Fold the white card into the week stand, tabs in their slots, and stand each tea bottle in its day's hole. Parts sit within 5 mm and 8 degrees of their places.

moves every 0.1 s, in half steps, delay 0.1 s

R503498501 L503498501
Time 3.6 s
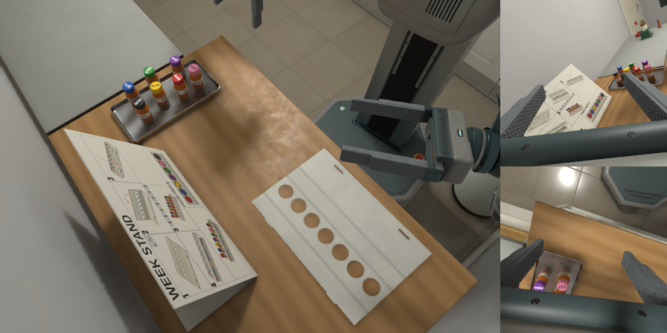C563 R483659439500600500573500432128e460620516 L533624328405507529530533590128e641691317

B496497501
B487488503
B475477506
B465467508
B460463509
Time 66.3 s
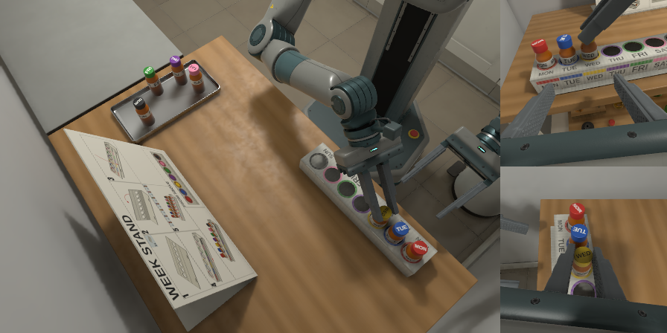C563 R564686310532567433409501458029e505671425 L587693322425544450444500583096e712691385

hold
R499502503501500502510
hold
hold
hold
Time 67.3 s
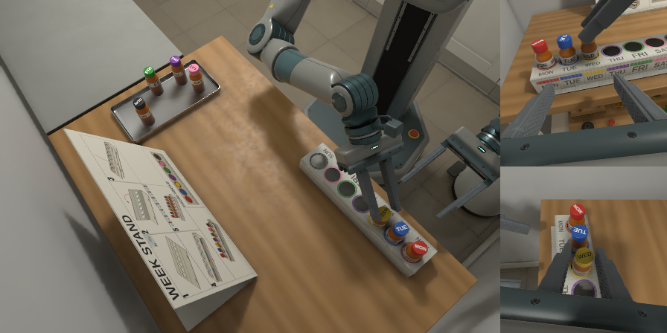C563 R564682311531568433409500458043e503668424 L587693322425544450444500583096e712691385

R434450568500512500500e448502541
R412474586500516500500
R397490597500520500500
R391496601500520500500
R390500604502520499500
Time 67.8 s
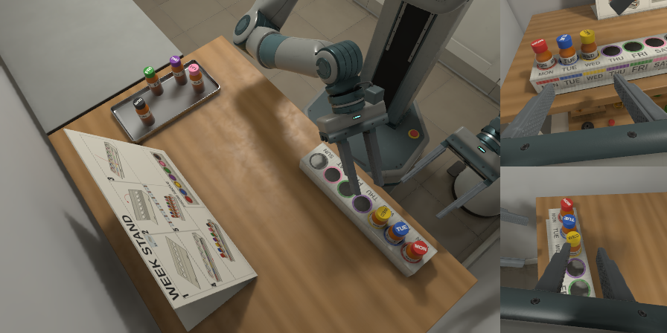C563 R551675323526567431406500465043e494669433 L587693322425544450444500583096e712691385

R390502604502520499500
R390502604502520499500
R388502605502522499500
R388500605501522502500
R388500605501522502500
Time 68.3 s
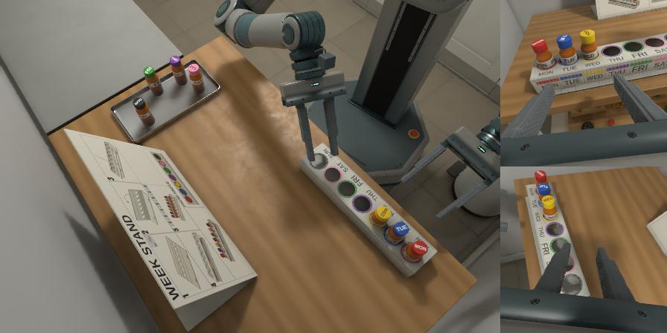C563 R530675343516567428402501478043e480673453 L587693322425544450444500583096e712691385

R390500604501522502500
R390502604502520499500
R390502604502520499500
R388500605502522499500
R390500604503522501500
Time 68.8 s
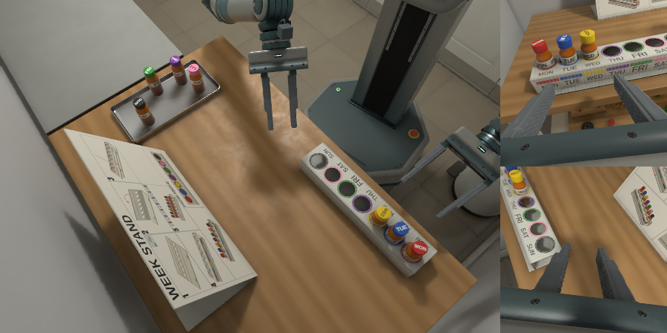C563 R508675363506568427400501493043e470673477 L587693322425544450444500583096e712691385

R390500604501522502500
R390500604501520502500
R391500606500520500500
R390500604500522500500
R390500604502522499500
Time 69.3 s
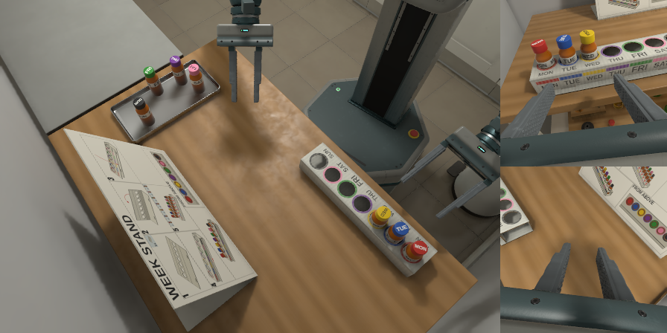C563 R484675385494568427400501509043e464667509 L587693322425544450444500583096e712691385

R390500604503522501500
R391500606503522501500
R391500606501522502500e505428632
R393500605500520500500
R392498603501520502500
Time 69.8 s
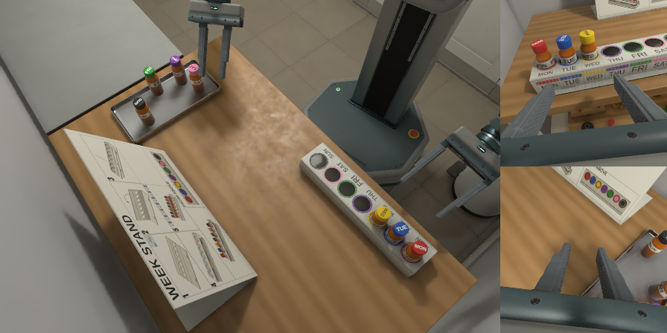C563 R462676405483569429403501523043e464655535 L587693322425544450444500583096e712691385

R397498600500520500500
R405498590501518502500
R419498579501516502500
R435498563501514502500
R455498546
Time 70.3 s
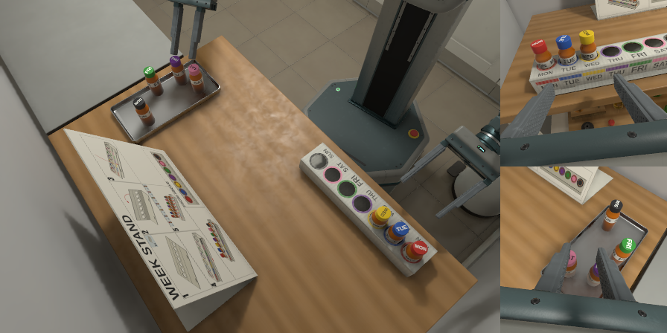C563 R444676422476569432406501534043e467641552 L587693322425544450444500583096e712691385

R474498527500506500500
hold
hold
R501498502
hold
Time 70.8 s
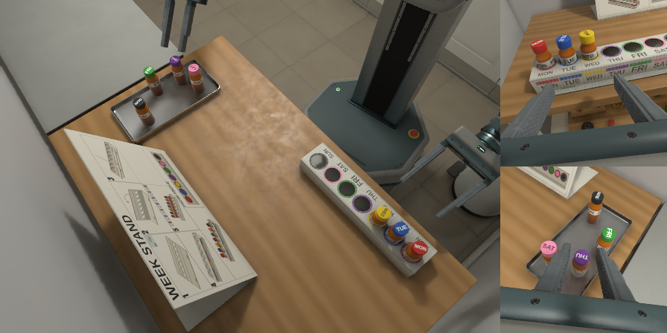C563 R438676428472569433408500538043e468634557 L587693322426544450444500583096e712691385

hold
hold
R504498500
hold
R506498499
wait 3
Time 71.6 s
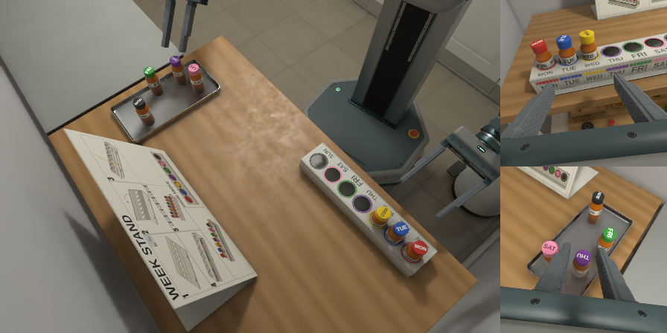C563 R438676428472569433408500538043e468635557 L587693322426544450444500583096e712691385

R500512496
R498526492
R497540488
R496544486
R496542486
R497534488
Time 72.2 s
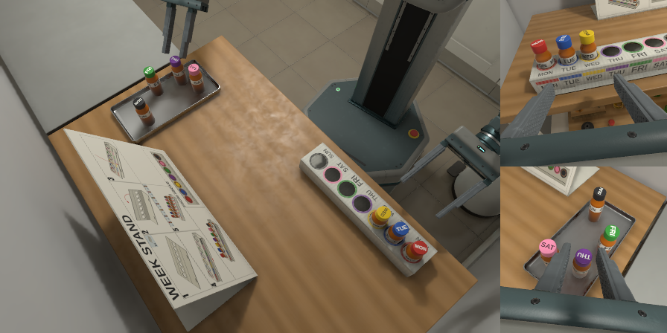C563 R438682426473569433408501538043e468641554 L587693322426544450444500583096e712691385

R499522494
hold
hold
R503498501500500500470
hold
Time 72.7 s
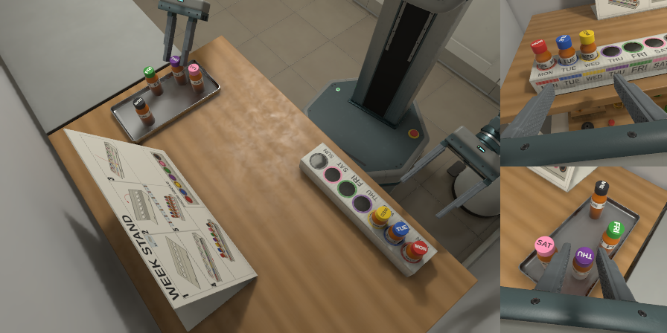C563 R437686424473569433408500538043e469644553 L587693322426544450444500583096e712691385

hold
hold
R501494502
R501478502
R501454502
R503426501
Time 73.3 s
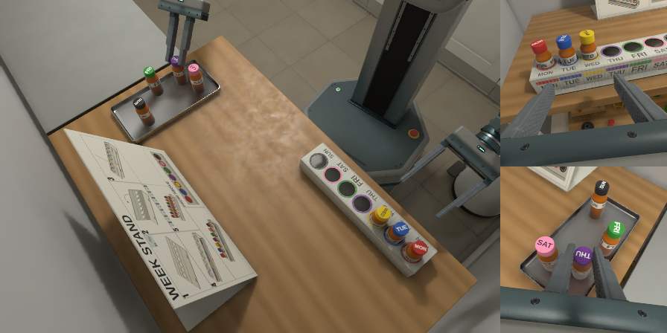C563 R437686424473569433408501538029e468644553 L587693322426544450444500583096e712691385

R503402501
R504382500
R510370497
R536388474500494500500e474496453
R566418446500488500500
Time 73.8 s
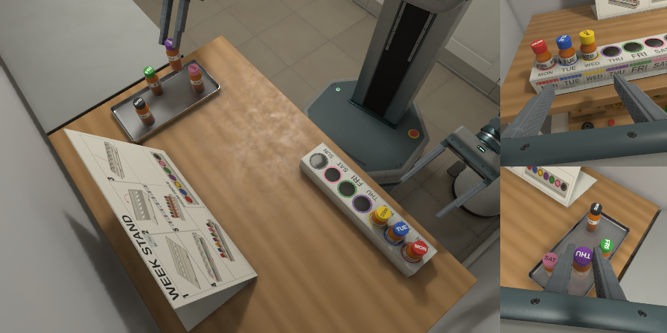C563 R437667424473569433408501539029e466638552 L587693322426544450444500583096e712691385

R591456422500482500500
R605482406498478501500
R612496402498476501500
R615502400498476501500
R615504400500476500500
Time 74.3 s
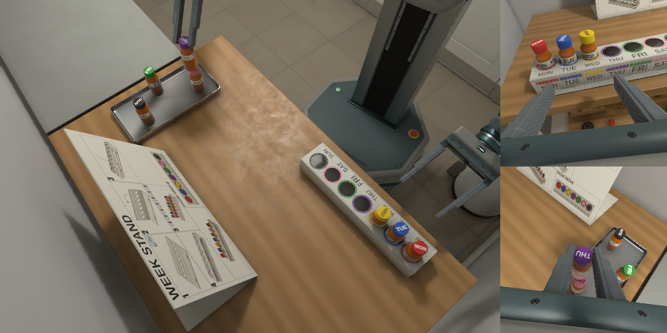C563 R455658408481569430404500527029e459649529 L587693322426544450444500583096e712691385

R615506400500478500500
R615508400500478500500
R616508402500478500500
R616508402498476501500
R614508403497476499500
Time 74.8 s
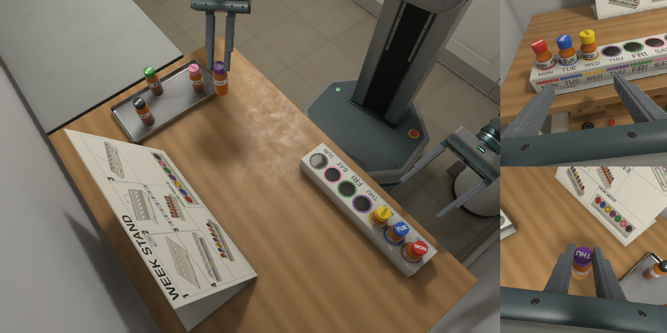C563 R475660390491570429401500513029e459657507 L587693322426544450444500583096e712691385

R614508403499476498500
R614508403499478498500
R615508405500478500500
R615508405498478501500
R614508406498478501500
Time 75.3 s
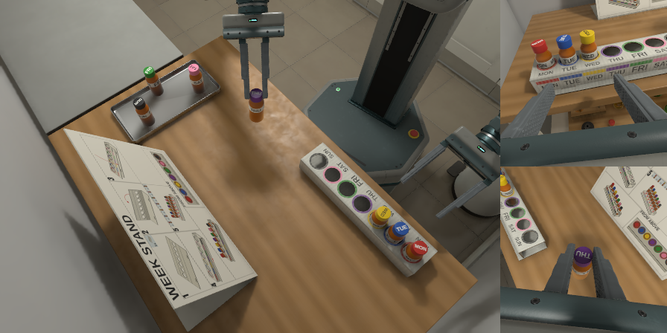C563 R500662369503569428400501496029e464663476 L587693322426544450444500583096e712691385

R613508404498476501500
R613508404500478500500
R613508404500478500500
R614508406499478498500
R614508406497478499500
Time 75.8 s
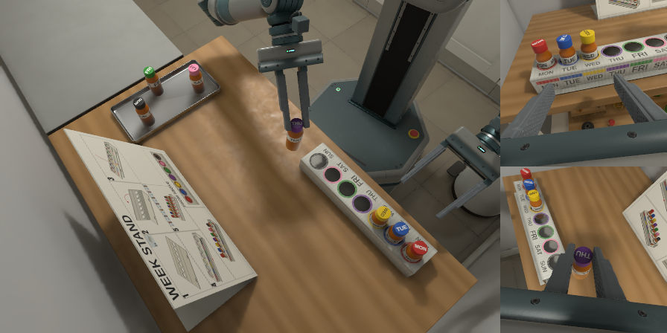C563 R522664349514570430402500481029e475665453 L587693322426544450444500583096e712691385

R612508407497476499500
R612508407498478501500
R610508408500478500500
R606508413498478501500
R593514423499480498500
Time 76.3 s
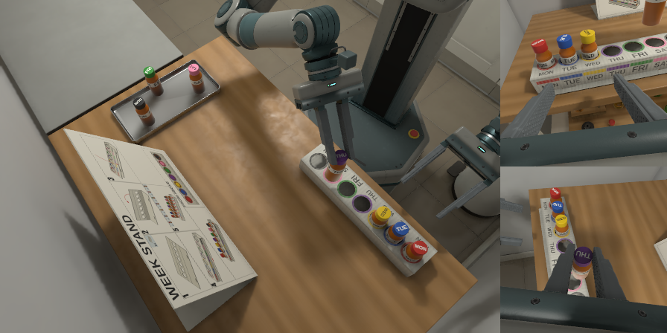C563 R542666332524569432406500467029e485663437 L587694322426544450444500583096e712691385

R578520436497484499500
R551528457
R530532477
R511526491
hold
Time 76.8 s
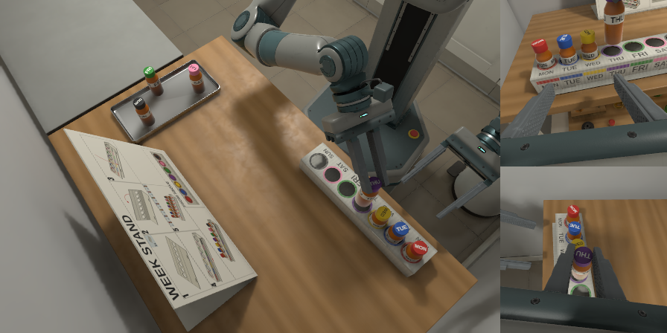C563 R557671319530569434409500458029e495663427 L587694322425544450444500583096e712691385

hold
hold
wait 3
R498498504
R496496505
hold
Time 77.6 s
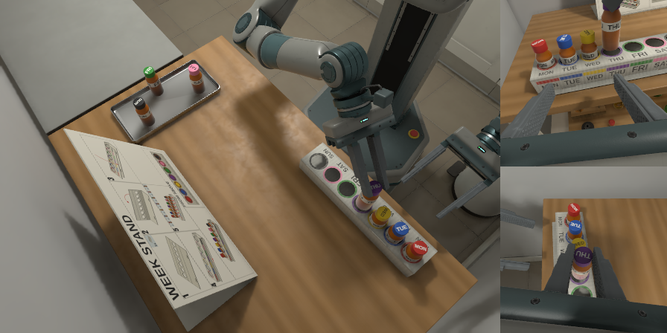C563 R557673319530569434409500458029e496664428 L587693322425544450444500583096e712691385

hold
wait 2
R499500503
R499504503
R499512503
R500518504
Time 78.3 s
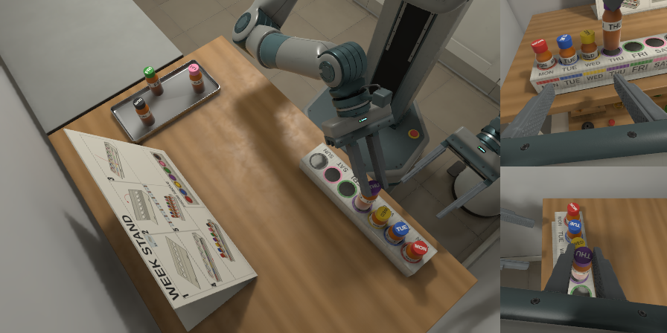C563 R557673319530569434409500458029e495665428 L587693322425544450444500583096e712691385

R500524504
R499530503
R499536503
R499542503
R499544503
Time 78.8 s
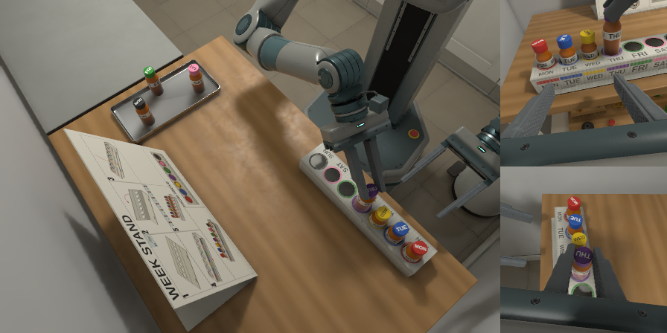C563 R557678319531569434409500458029e496667429 L587693322425544450444500583096e712691385

R499540503
R499528503
R499518503500500500500
hold
hold
